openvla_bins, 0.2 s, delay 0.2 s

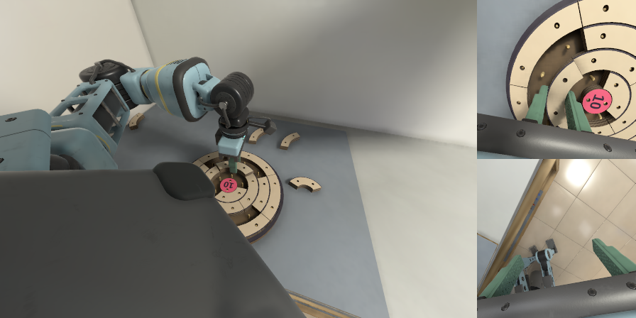R 376 304 30, 0 68 73, 47 64 -60, 110. L -10 15 469, 1 68 73, -25 71 -66, 28. Base. Head 52 47. Camera 410, 0 -68 -73

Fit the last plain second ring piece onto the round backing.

128 128 128 128 128 128 255 128 131 132 128 128 128 60 128 128 128 128 128
